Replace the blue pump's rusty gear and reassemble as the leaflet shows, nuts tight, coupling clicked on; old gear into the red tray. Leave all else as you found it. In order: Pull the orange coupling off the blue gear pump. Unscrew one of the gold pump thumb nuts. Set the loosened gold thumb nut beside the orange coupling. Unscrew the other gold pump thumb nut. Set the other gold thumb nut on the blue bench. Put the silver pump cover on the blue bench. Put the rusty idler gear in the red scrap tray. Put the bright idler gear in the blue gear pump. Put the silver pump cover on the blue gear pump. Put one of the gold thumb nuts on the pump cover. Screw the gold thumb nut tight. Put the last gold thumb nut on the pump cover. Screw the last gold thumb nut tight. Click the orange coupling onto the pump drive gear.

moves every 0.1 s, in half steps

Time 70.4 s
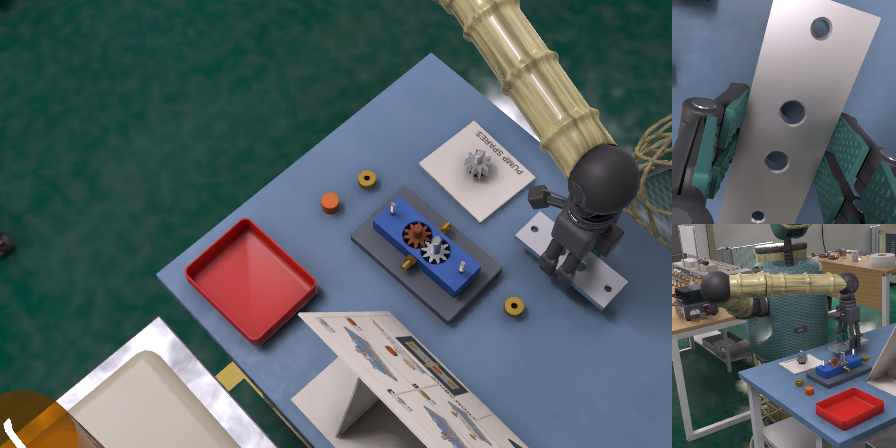C564 R575830396500600500571500570055e524760505

R500534500
R500516500
hold
R502498500
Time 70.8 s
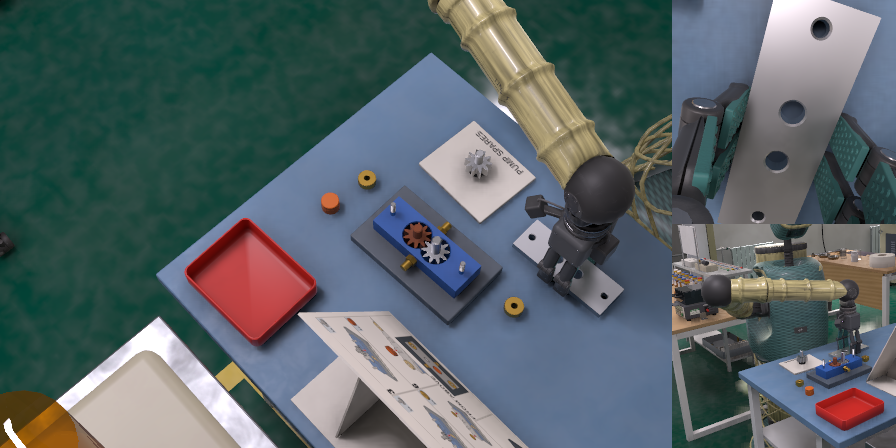C564 R575835396500600500571500571055e523762504

R502498500
R500500500500500500512
hold
hold
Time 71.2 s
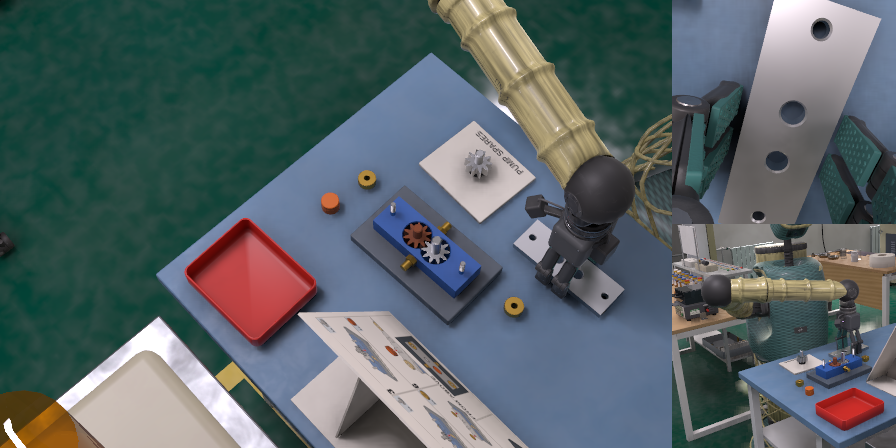C564 R575835396500600500571500571068e523762504

hold
R500498500
R500482500
R500462500500496502507e506484504
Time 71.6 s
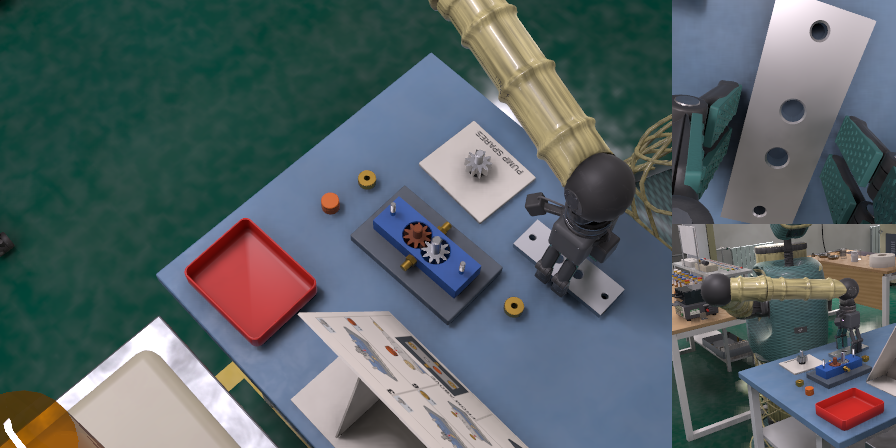C564 R575832396500600500571500571068e523761504

R496436500494474510500e510474512
R490418500489450520500e513464524
R474414505489436528500e515464532
R454422507491430534500e509476546
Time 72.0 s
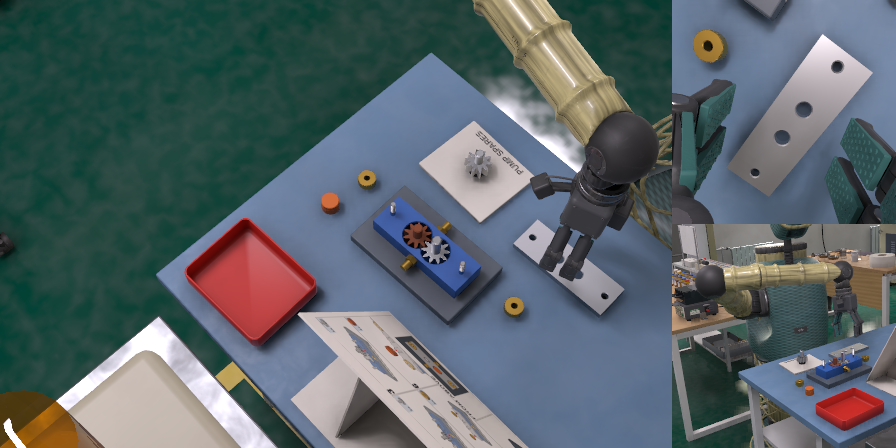C564 R572817397488599492544513589075e526755510

R432440512495430536500e502490558
R417462517497434538500e500502564
R409482517499440538500e496514568
R405494519501446536500e496522570
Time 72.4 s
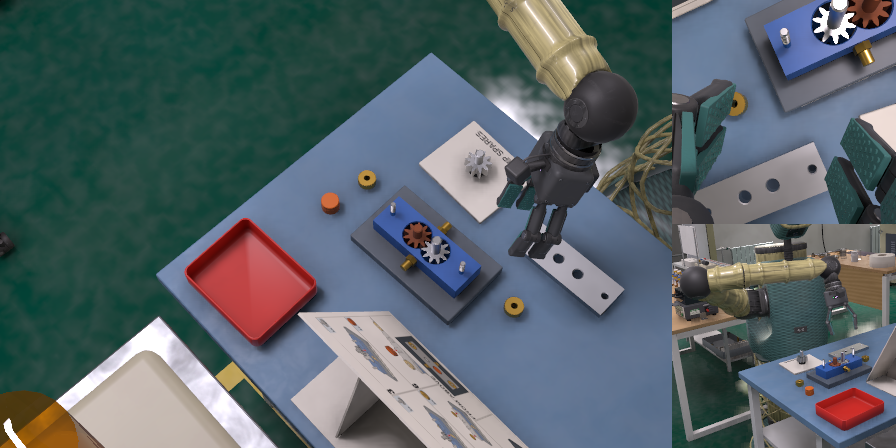C564 R552808400467591477485519597075e525755523

R403500519501450536500e496528572
R403500519501450536500e498532576
R405500519503450534500e498538580
R407502519503450534500e502540580
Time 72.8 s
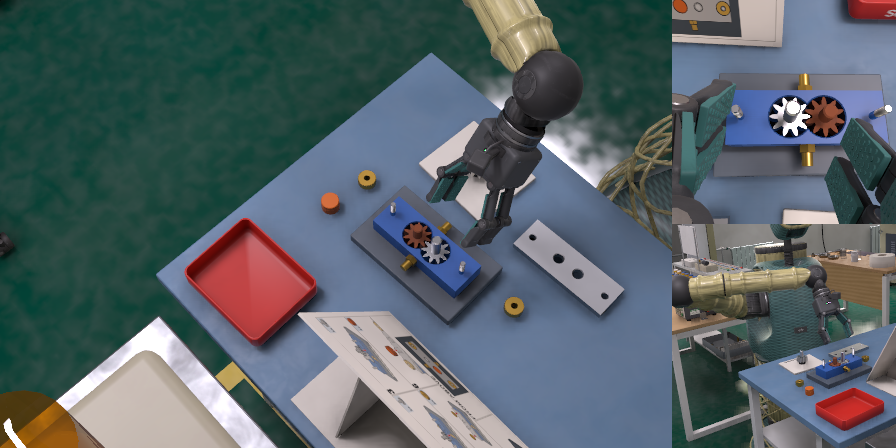C564 R531807404456582463446509584075e525762540

R419502516501458530500e504534572
R440502514499468524500e504530556
R468502507500482514500
R490502502500494504500
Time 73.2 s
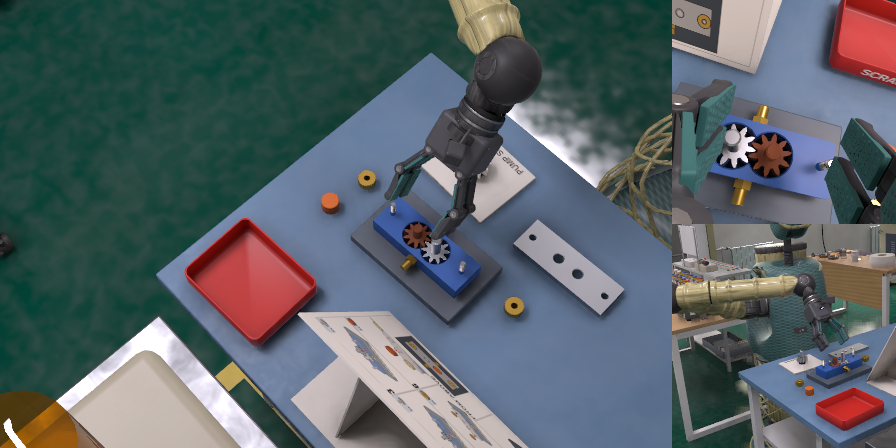C564 R520807407453576454429499571075e525768551

hold
hold
R500500500500500500460
R500500498500500500460
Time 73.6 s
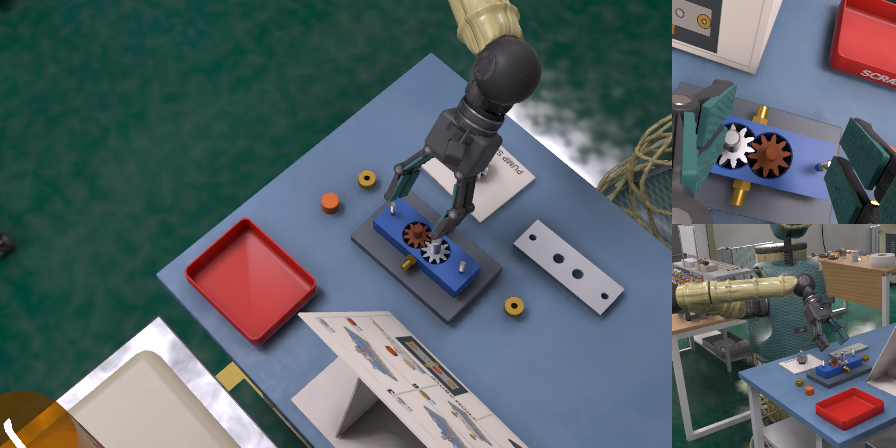C564 R520807407453576454429499571067e525768552

R500500498500500500460
R500500500500500500465
hold
hold
R500502498
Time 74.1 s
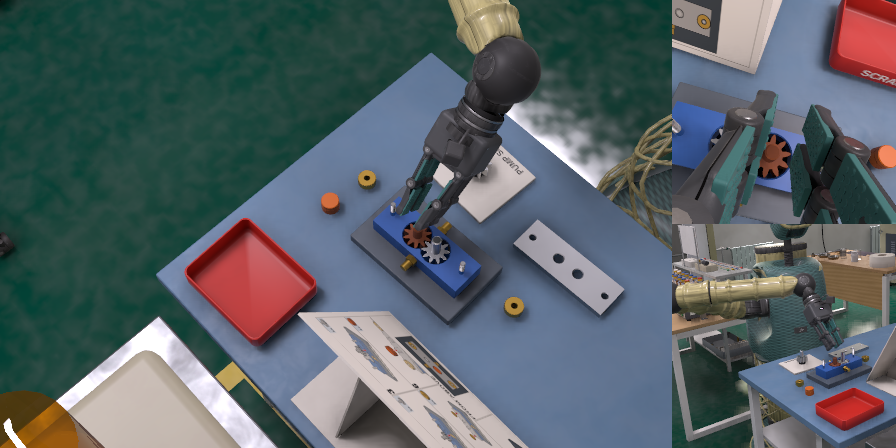C564 R520807407453576454429499571022e525768552

R492510490
R485522484498500500500
R488534488
R498538496e492522494
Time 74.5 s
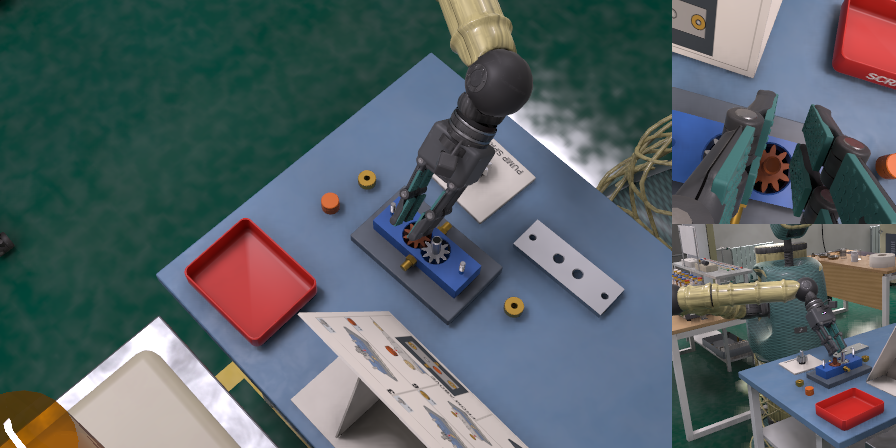C564 R518812404453575454430500571022e524770550

R502536500500500500500e492522496
R500532498e494518498
R502522500
R502512500
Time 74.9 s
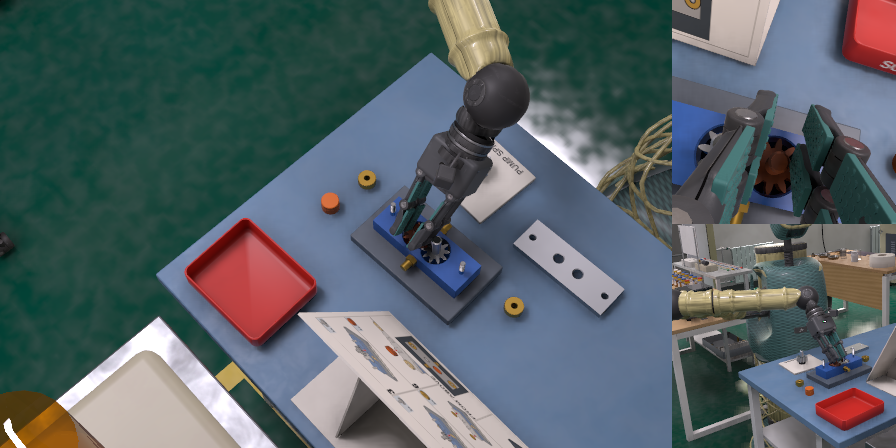C564 R518819404453575454430500571022e523773549

hold
hold
R500500500500500500478
hold
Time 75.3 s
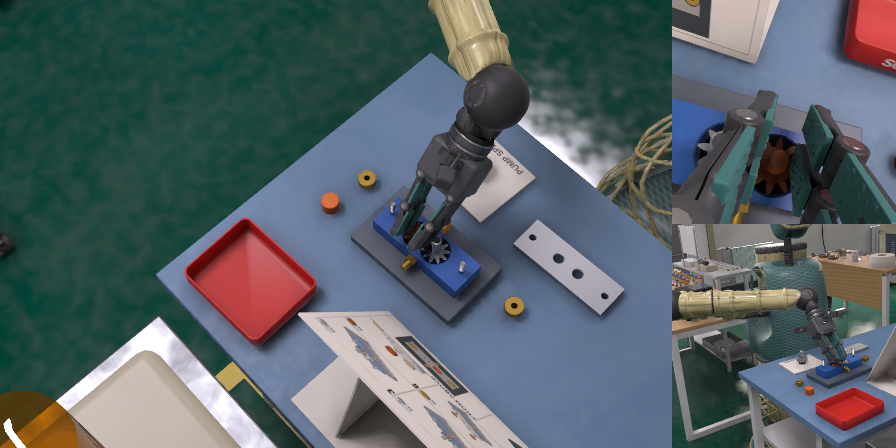C564 R518819404453575454430500571017e523774549

hold
hold
hold
hold
R502484498
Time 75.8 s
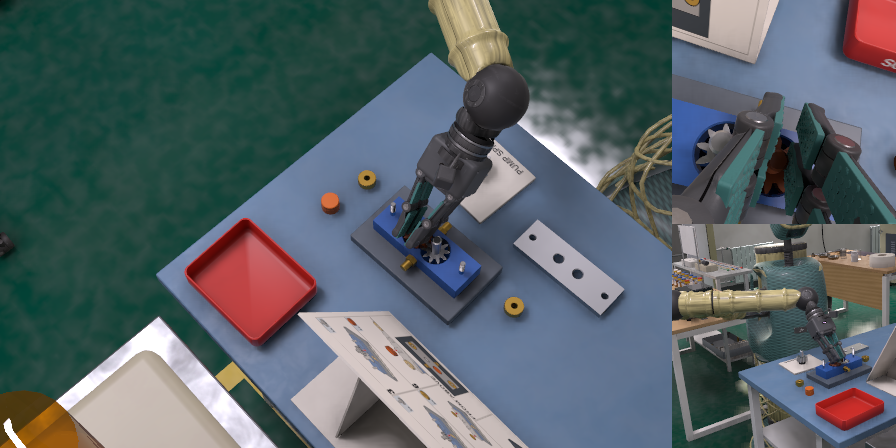C564 R518819404453575454430500571013e523774550

R500468498
R502456498e506480500
R502456500e506482500
R500456500e506482500
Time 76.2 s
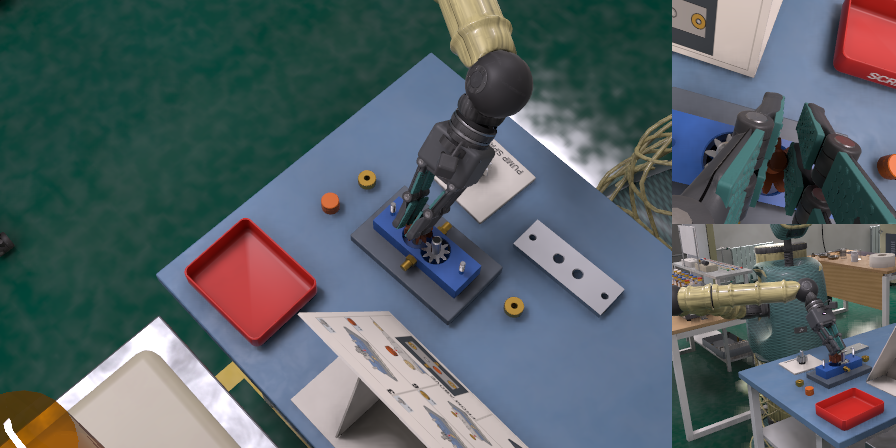C564 R518810404453575454430500571013e524770550

R494454498e506482498
R468450493500504500500e504482492
R438450486500508500500e500484486
R413466481500508500500e497494480
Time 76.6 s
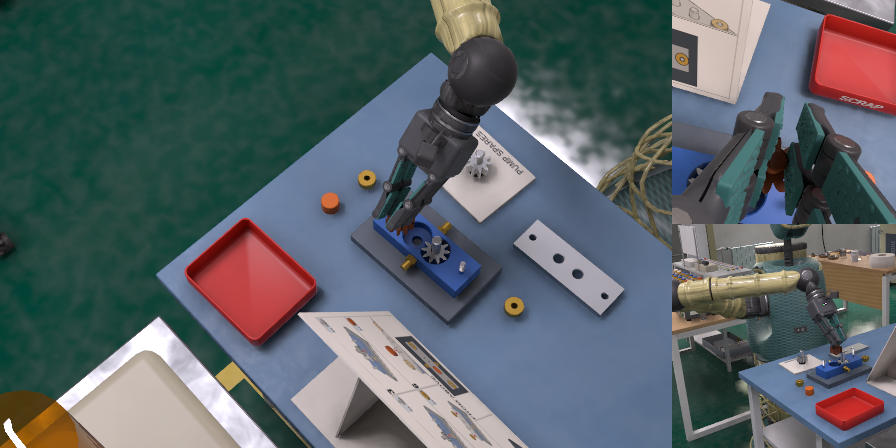C564 R509800402452576455432500573013e525766548

R397484479500506500500e493506476
R391494477500506502500e489512472
R391498477500508502500e489510468
R391500477500508502500e489510464
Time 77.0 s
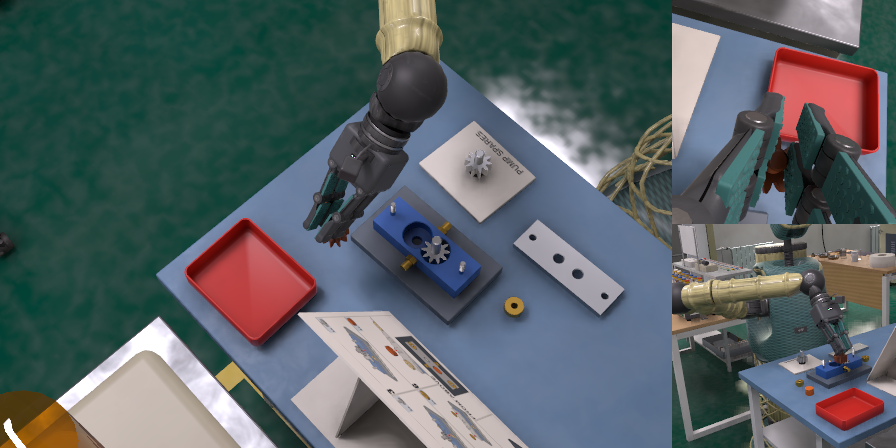C564 R485799397451576458436500577013e523767542

R393504477500508502500e489512462
R391510479498508502500e487516460
R397520479498508502500e487520458
R414546483500508502500e487528464
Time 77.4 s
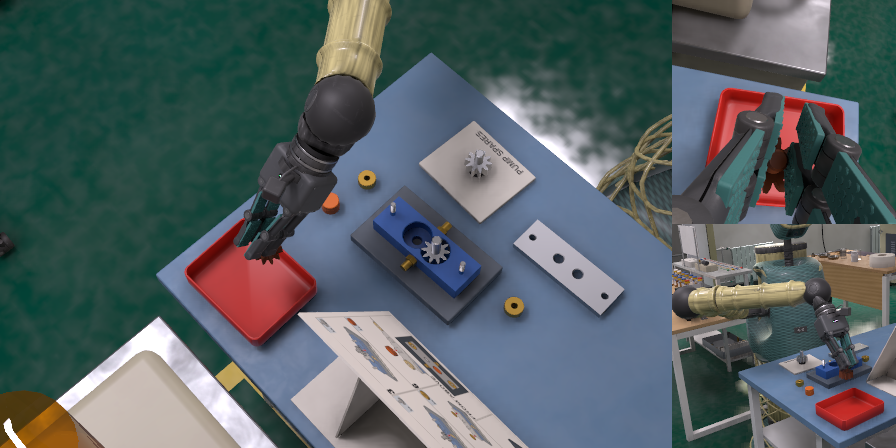C564 R462802392448576461440501580013e520771532

R438574486500508504500e487538474
R468584493500508504500e488538488
R492582498e492534500
R504564500500502500500e494528502
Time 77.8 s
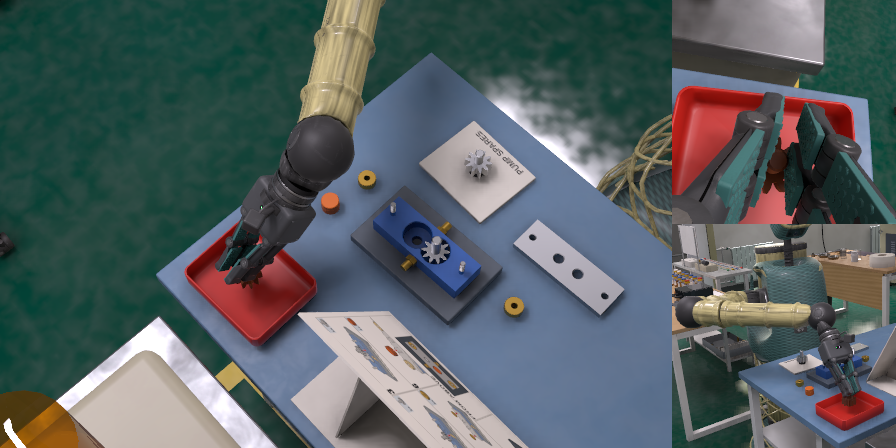C564 R455820391446575463444500583013e518779528

R504546500500502500500e496520502
R502524500
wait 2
R500500500500500500500
hold
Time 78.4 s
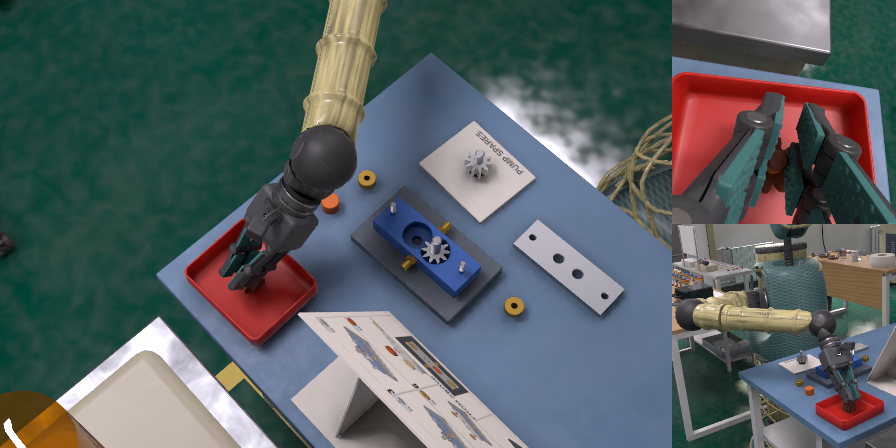C564 R456823391445575463445500583013e517781529

hold
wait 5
R500498500500500500515
R500500500
hold
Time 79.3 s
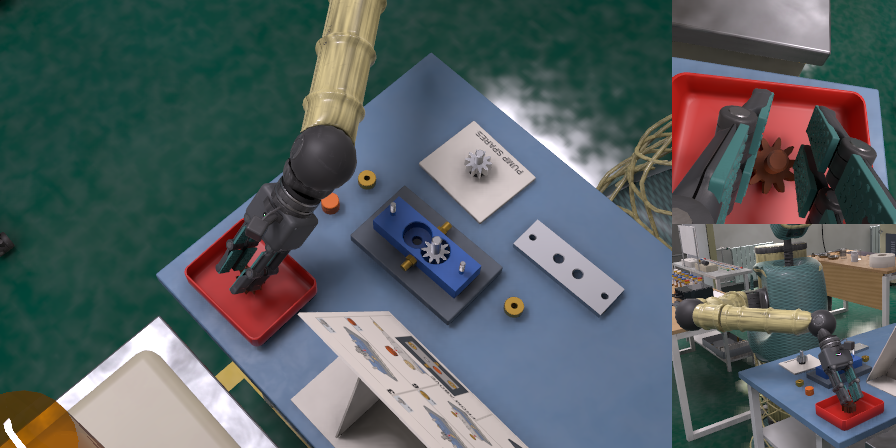C564 R456823391445575463445500583028e517781529

hold
hold
R502486498
R502466498500500498537
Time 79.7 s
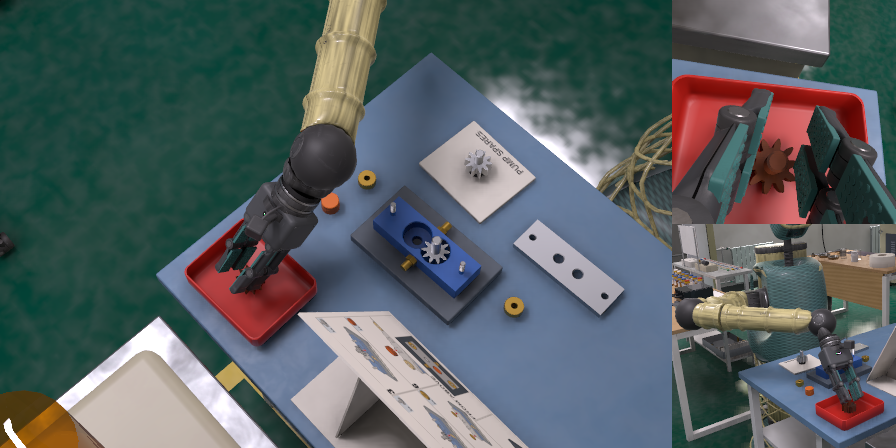C564 R456821391445575463445500583028e517780529

R512444504502496498500e506478506
R528426515502490500500e509474524
R551432528500488500500e513472544
R573452540500488500500e514480560
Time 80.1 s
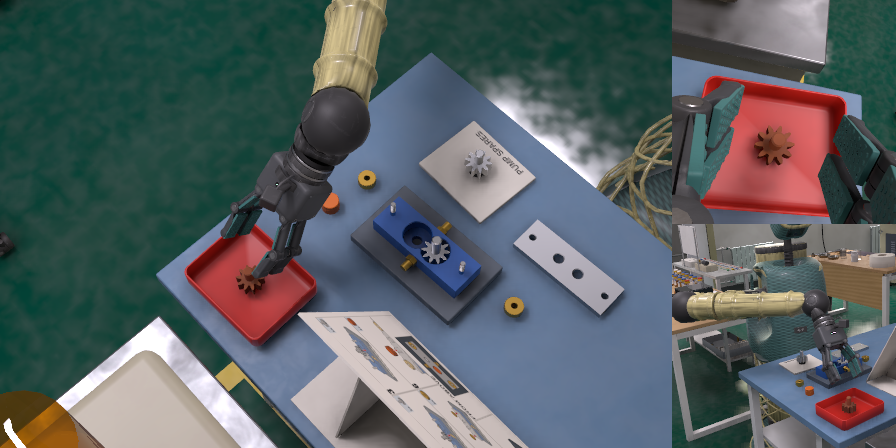C564 R464808395448575460439500579065e520775534

R585476545500488498500e516488571
R589492549500488498500e518492573
R593498549500488498500e518498571
R593500549500488498500e518502567
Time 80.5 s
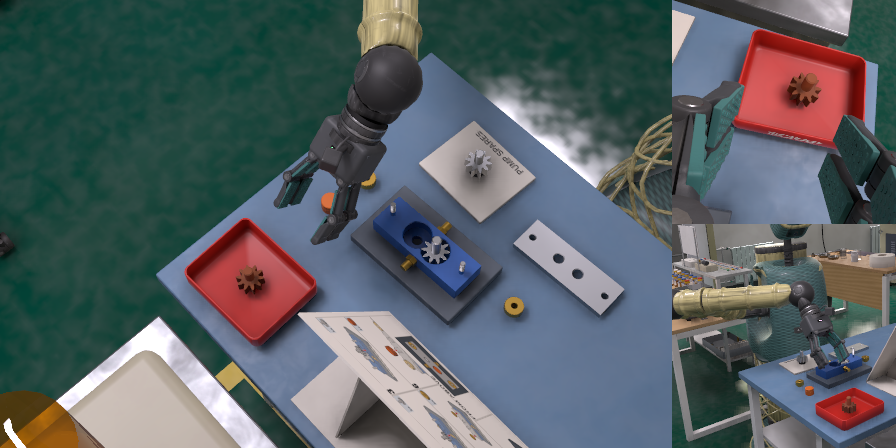C564 R484805406452575455432500573065e523773549

R593502549500488498500e520502565
R593502549502490498500e520504563
R593500549502490498500e522500559
R593498549500488498500e524502559
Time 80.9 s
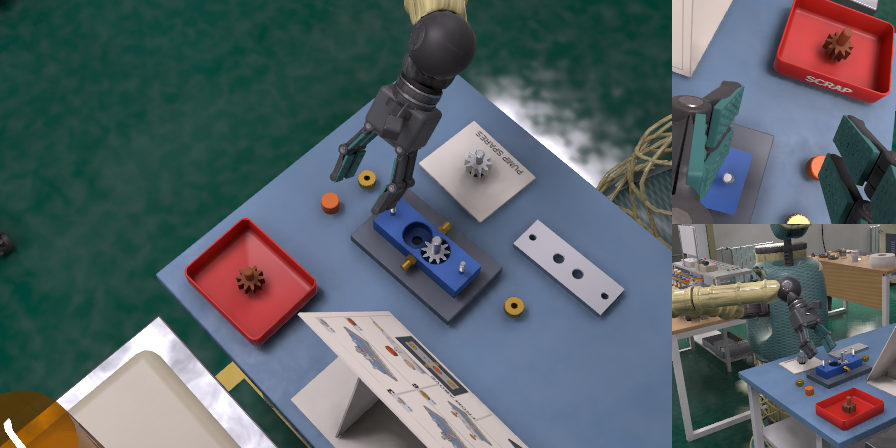C564 R503806417455575452427500568065e528773563

R593500549500488498500e524504559
R593502549500488498500e526504557
R593502547502488498500e526502553
R593500549502490498500e526504551
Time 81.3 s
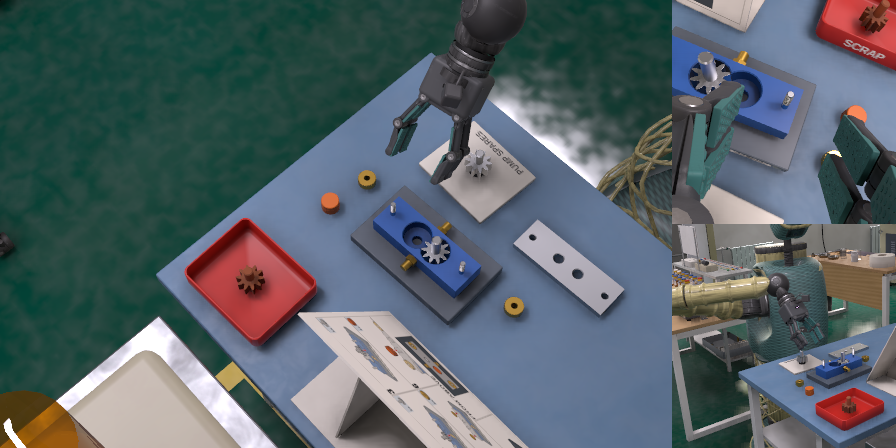C564 R523806428460575448421500561065e533774575

R593502549500490498500e528504553
R593506549500488498500e530504551
R581514543500488498500e527510545
R561526530500488500500e519518535
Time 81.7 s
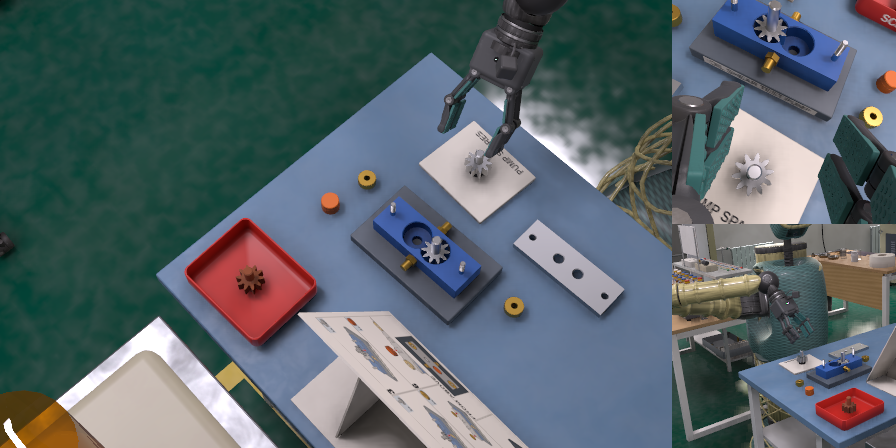C564 R540807437463575445417500556065e540775587

R537526517e509516520
hold
R504502500
hold
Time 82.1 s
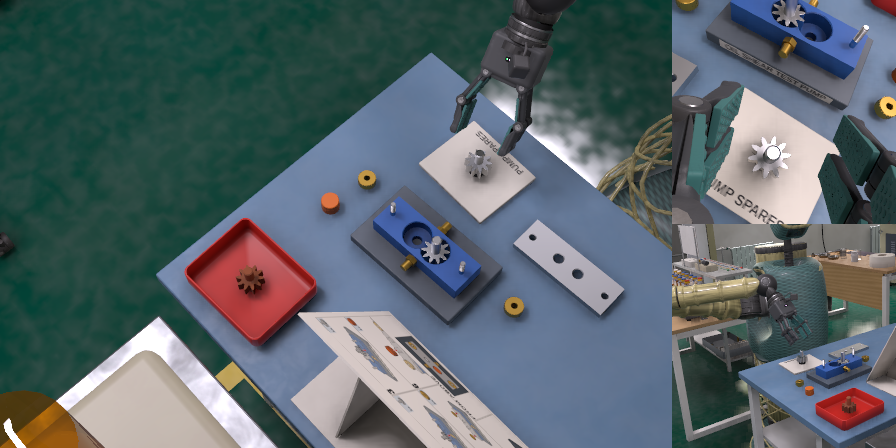C564 R545810439465575444415500553065e541777589

R500500500500500498463
R496512494
R492534486
R491548484502500500500
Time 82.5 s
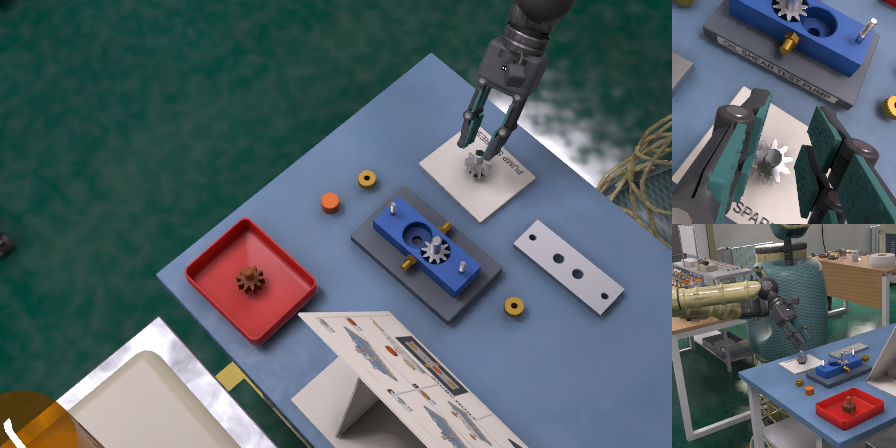C564 R543815437465576444415500553028e540778588

R494550490
R500538496e490522496
R502520500
R502508500
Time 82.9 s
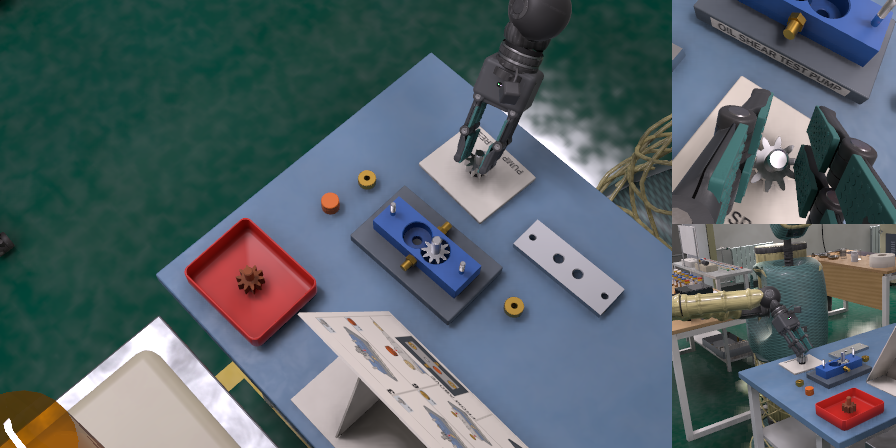C564 R543822437465576445415500553028e538782586

hold
hold
R500500500500500500472
hold
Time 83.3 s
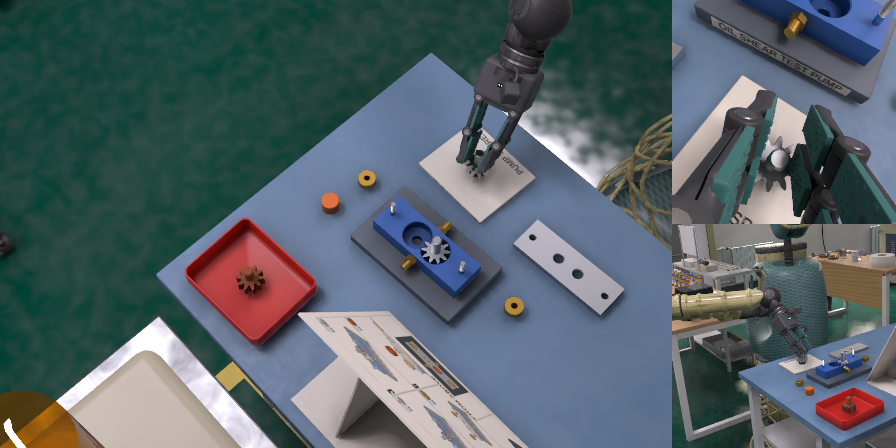C564 R543822437465576445415500553014e538782586

hold
hold
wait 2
R500488498
R500472498
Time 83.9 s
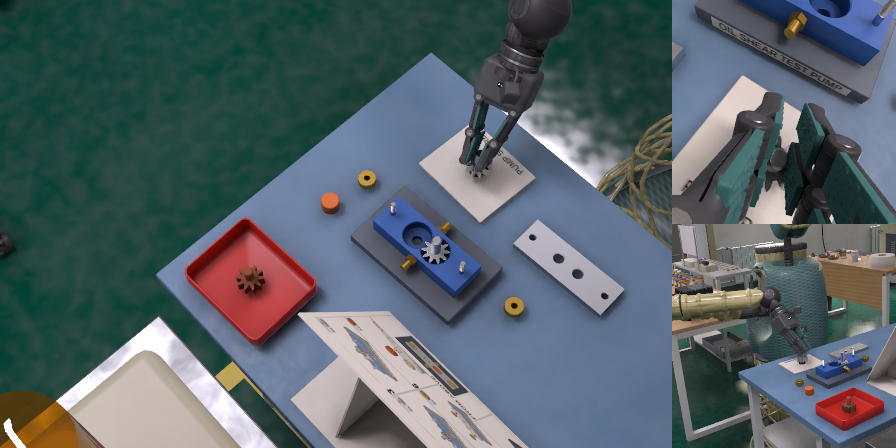C564 R543822437465576445415500553013e538781586

R498448496500504500500
R492426490500508500500e500462484
R479418473500510500500e493454464
R465424457500512500500e484452445
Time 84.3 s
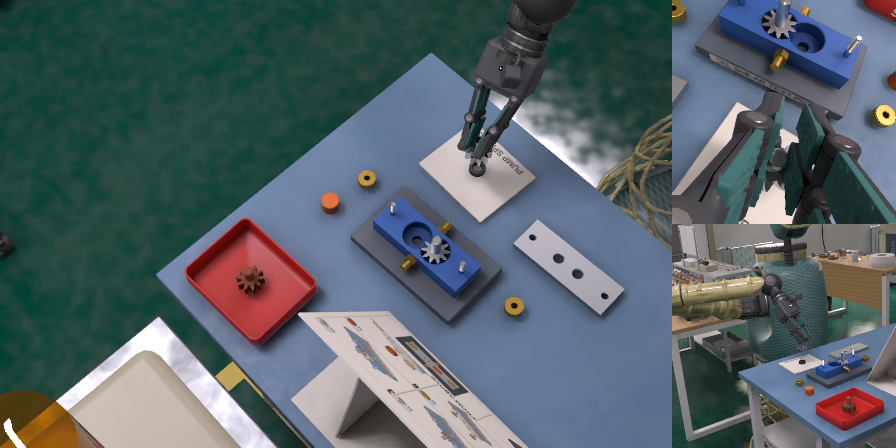C564 R541808434463576446418500557013e537774583

R454442439500514500500e474456429
R444466426500512500500e471464419
R438486420500512502500e467478415
R438502420500512502500e467490417
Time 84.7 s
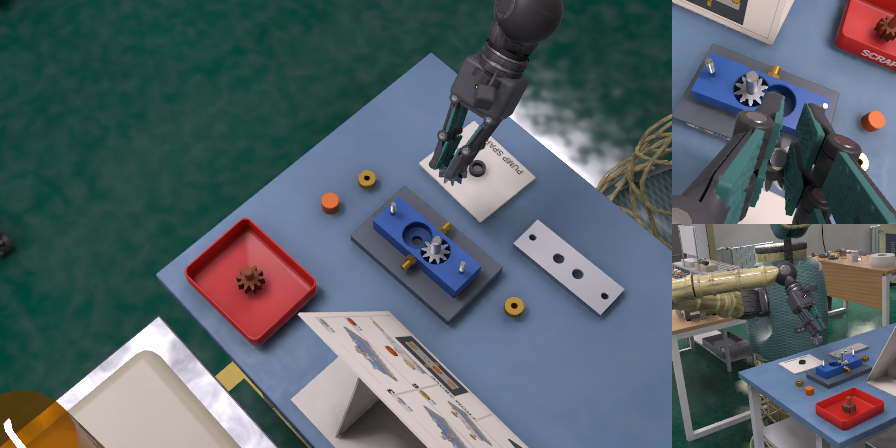C564 R531799421459576450423501564013e531766566

R440518422498512502500e471498419
R446532430498512502500e474502427
R465548455e480514451
R487554482500504502500e485522480
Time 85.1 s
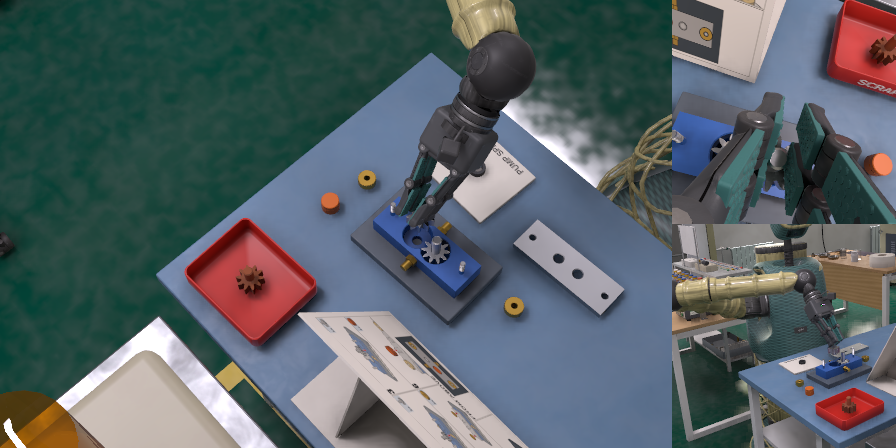C564 R519804405455576454429500570013e526766551

R498538498
hold
hold
hold
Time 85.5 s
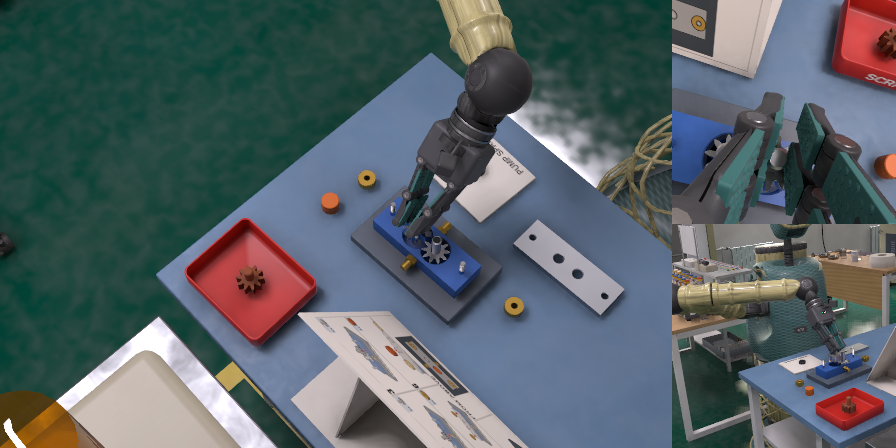C564 R518810404454576454429500571013e525768550

hold
R500502500
R502506500
R502508500
R500508500
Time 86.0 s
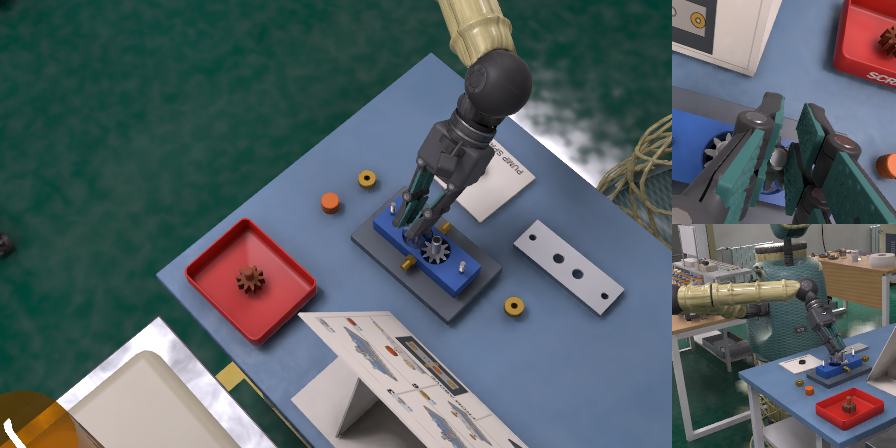C564 R518811404454576454429500571013e524769550

R500508502
R502508502
R502508500
R502508500
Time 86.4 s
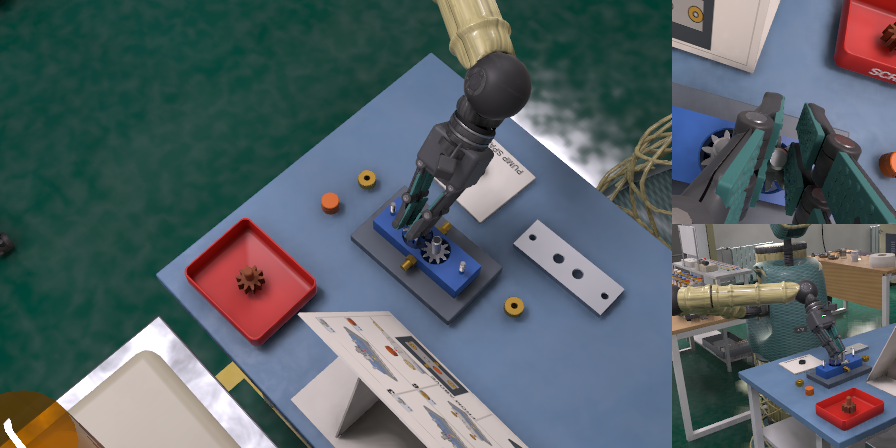C564 R518813405454576454430500571013e524770550

R502508500
R502508500
R502510500
R500510500
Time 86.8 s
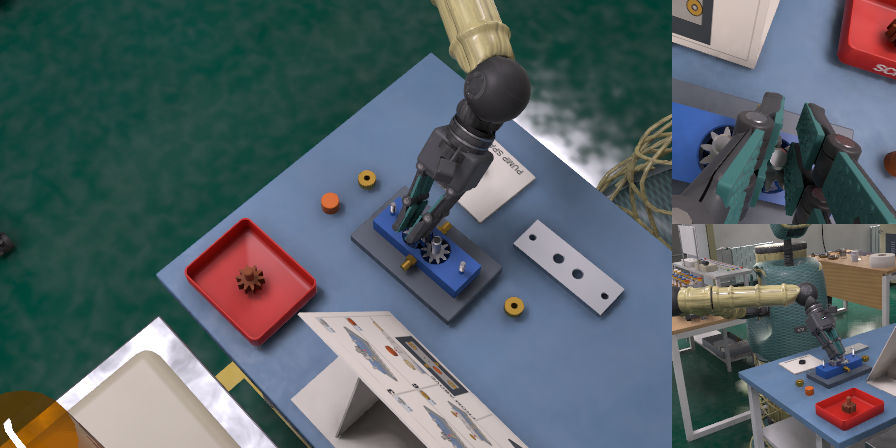C564 R518816405454576454429500571013e524770550

R500508500498500500500e498514502
R500508500
R500508500
R502508500
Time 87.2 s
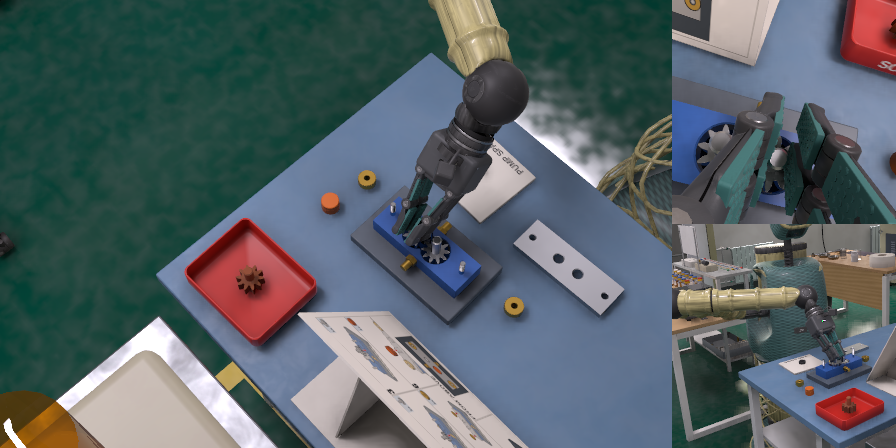C564 R518818405454575453429501571013e524772550

R502510500
R500508500
R500504500
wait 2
R500500500500500500500
hold
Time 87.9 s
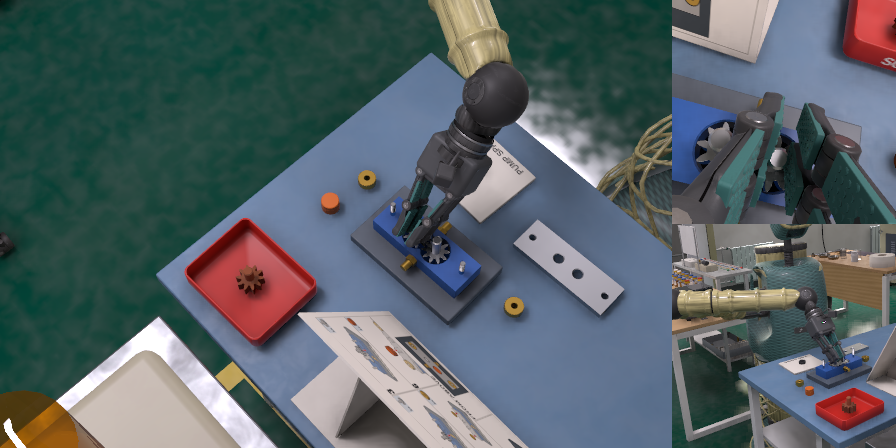C564 R518819405454575453430501571013e524773550

hold
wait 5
R500500500500500500510
R500500500500500500509
hold
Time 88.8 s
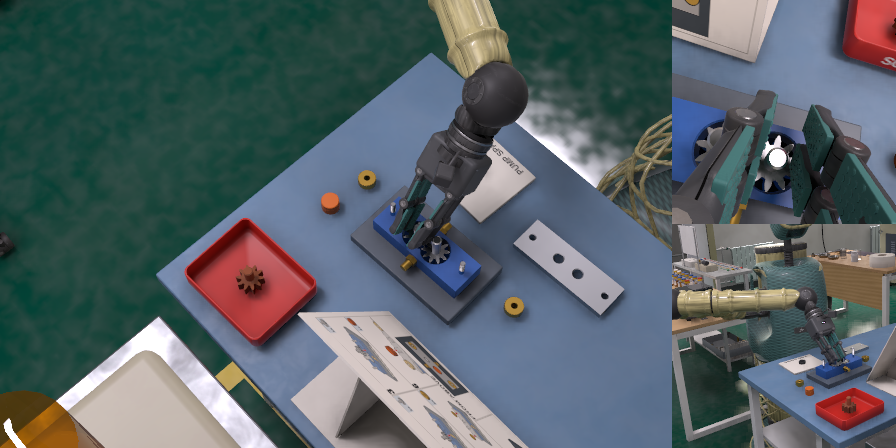C564 R518819405454575453430501571022e524773551

hold
R502496498
R502486498502500500500
R500474498
R500462498
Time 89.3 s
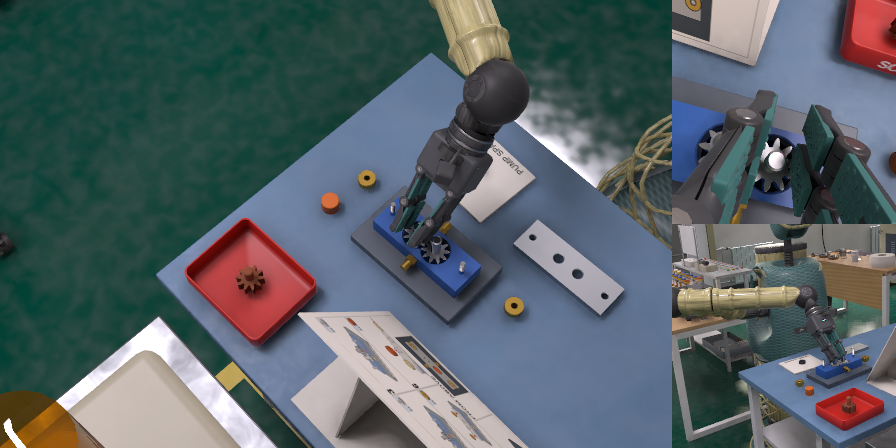C564 R518817405454576454430501571022e524771550

R510456498500506496540e504480494
R544460493499530480540e501468462
R580470486497554464540e500452430
R603482481499562460529e501448416
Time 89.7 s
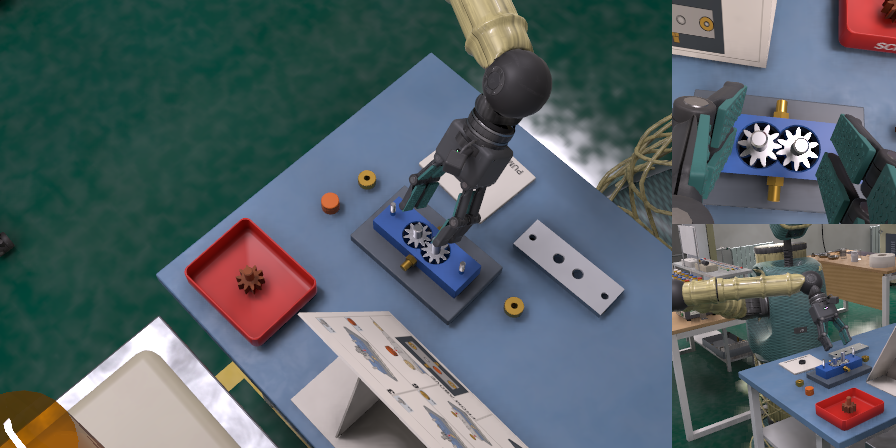C564 R527808403456582462447511584067e525764543

R609494481499562460500e503454410
R609500481499562460500e505460414
R611502481501562460500e507466416
R613506481501564460500e509472418
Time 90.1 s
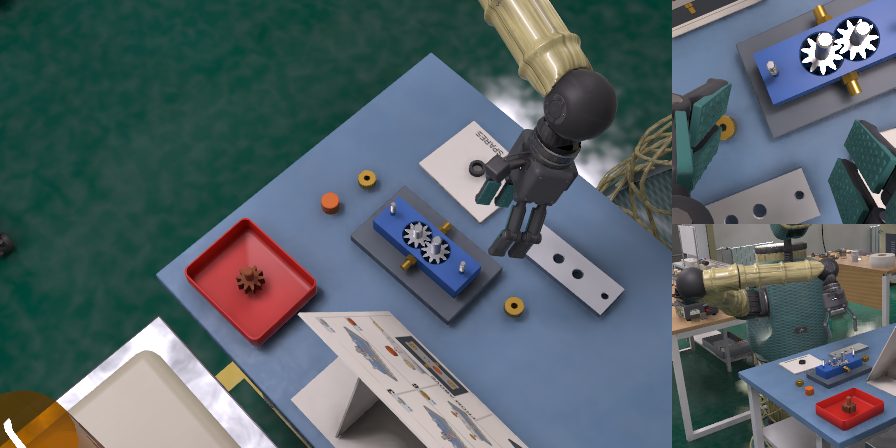C564 R551808400469593479495521598080e526755525

R609518481503568460500e506480422
R597542485505574458500e500498428
R578564488509578458500e496514440
R550572494511568466500e491524456
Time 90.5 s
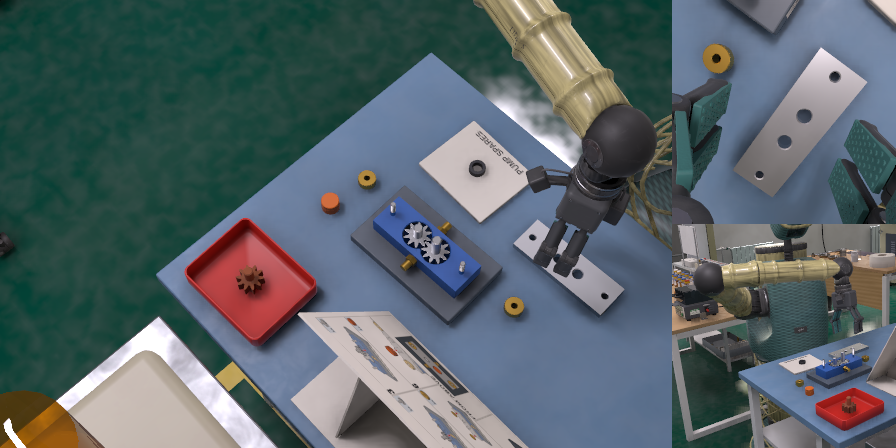C564 R571816397490599494551510585079e526753510

R526566497509552476500e489530472
R510540500504528488500
R504514500502508496500
hold
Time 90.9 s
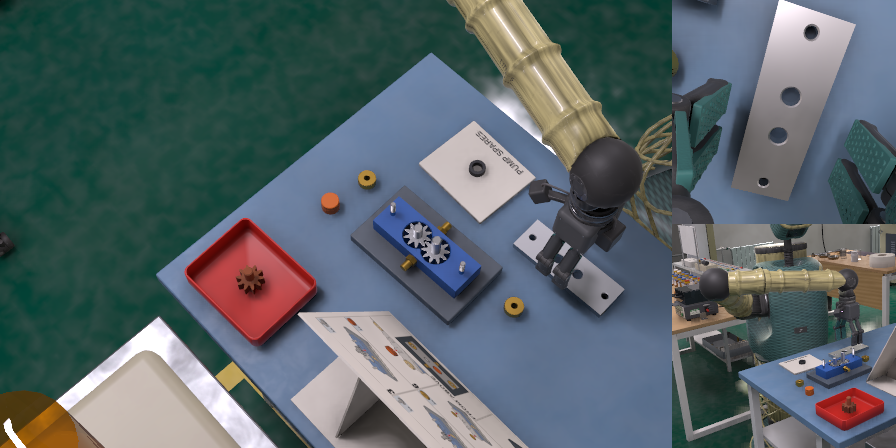C564 R575825397500600500571501570080e525757506

hold
R498518500500500498488
R498538500
R500544500e492522494
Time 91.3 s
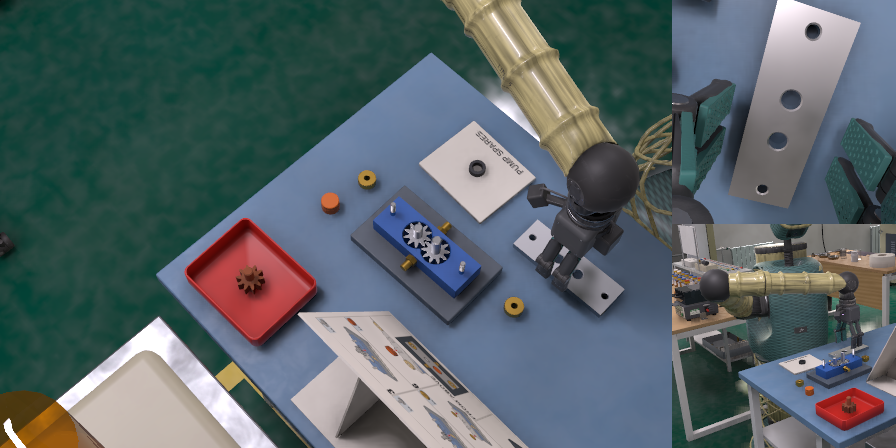C564 R575829396500600500571500570068e524758505

R502538500e492522494
R502526500
R500512500
hold
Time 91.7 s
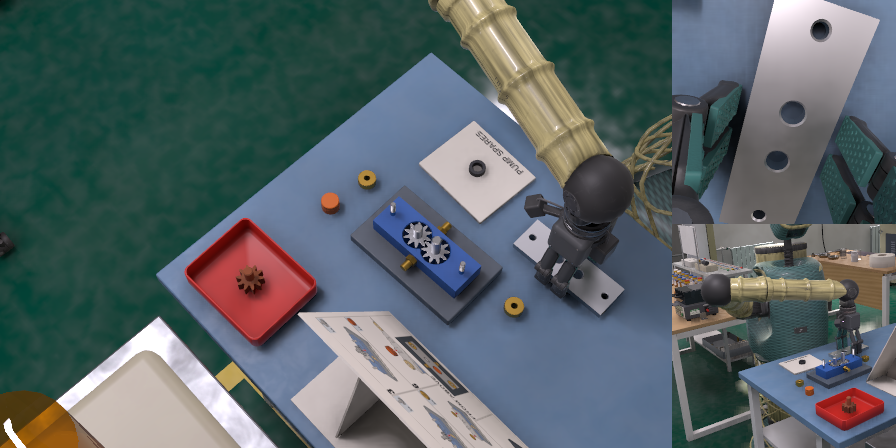C564 R575835396500600500571500570068e523762504

hold
R500500500500500500474
hold
hold
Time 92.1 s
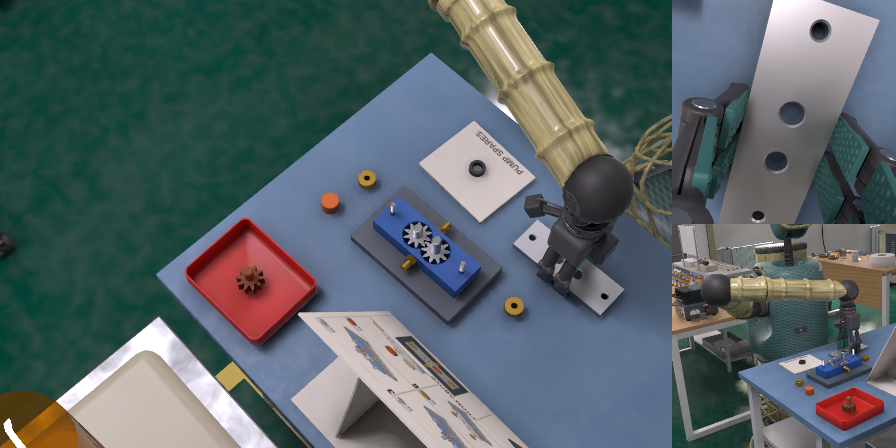C564 R575835396500600500571500570055e523762504

hold
hold
hold
R500488500
R500472500
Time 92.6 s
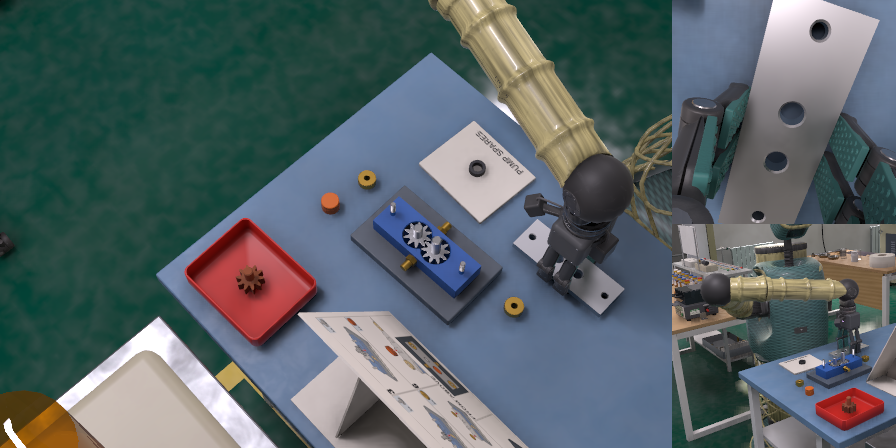C564 R574833396500600500571500570055e523761505

R500448500e508478508
R496426500e510472512
R482416501e511470520
R464414503e511472526
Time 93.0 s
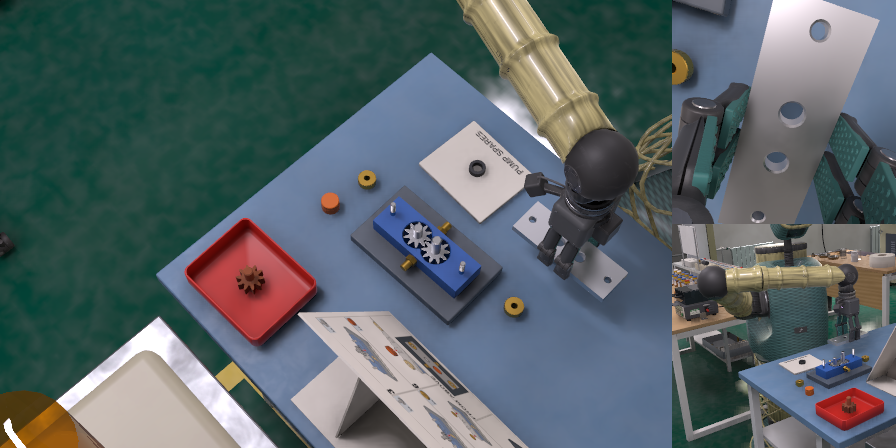C564 R573820397500600500571500570055e525755508

R442430508e505484532
R422450510e499498536
R408474511e495510538
R404488511e493516534
